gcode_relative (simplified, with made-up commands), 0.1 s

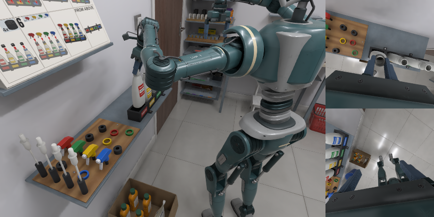R 411 69 355, 0 0 -100, 0 -100 0, 110. L 317 534 255, 21 27 -94, 77 -64 -1, 25. Base. Camera -511 702 611, 78 -28 -56, -33 -94 1

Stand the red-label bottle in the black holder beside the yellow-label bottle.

T2 G91 G1 X0.4 Y2.1 Z-10.3 A0.0 B0.0 C-0.5 S15.9
